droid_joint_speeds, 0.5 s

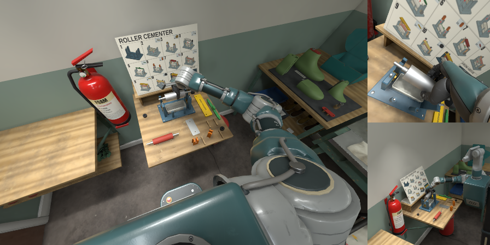R joints 51 41 -58 95 35 -69 46, 623 -152 144, 0 -1 -100, 100 3 0, 37, tips 16 20 124, 21 72 125, 4 72 125, -12 73 121, -27 69 109. Torso joints 804. Base. Head -19 59. Camera 120 -26 689, 48 -16 -86, -32 -95 0

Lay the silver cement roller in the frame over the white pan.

[-0.01, 0.00, -0.01, -0.03, 0.02, 0.04, -0.04, 0.77, 0.000, 0.000, 0.000, 0.000, 0.000, 0.000, 0.000, 0.000, 0.000, 0.000, 0.000, 0.000, 0.000, 0.000, 0.000, 0.000, 0.000, 0.000, 0.000, 0.00, 0.00]
